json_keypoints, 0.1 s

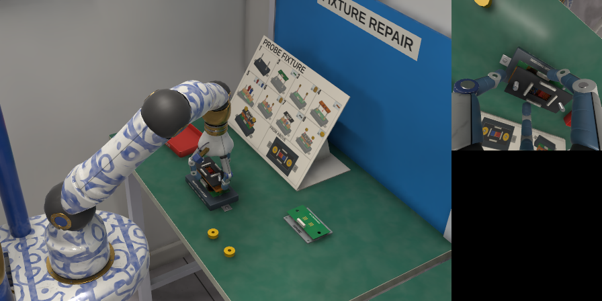R 457 135 77, -1 1 -100, -15 99 1, 77, tips 0 -47 147, 40 23 147, -41 23 146. Base. Camera -8 -1093 1131, 30 75 -60, 93 -37 0
{"arm": {"points": [457.7, 134.0, 196.8, 463.9, 86.6, 76.4, 449.5, 182.9, 77.2], "thumb": [0.0, -46.7, 146.7], "index": [40.4, 23.3, 146.6], "middle": [-40.6, 23.2, 146.4]}, "base": [0.0, 0.0, 0.000]}

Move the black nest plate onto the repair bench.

{"arm": {"points": [457.7, 133.9, 196.9, 463.5, 89.1, 76.5, 449.9, 180.3, 77.2], "thumb": [0.0, -41.7, 146.7], "index": [36.4, 21.3, 146.6], "middle": [-36.6, 21.2, 146.4]}, "base": [0.1, 0.1, 0.000]}
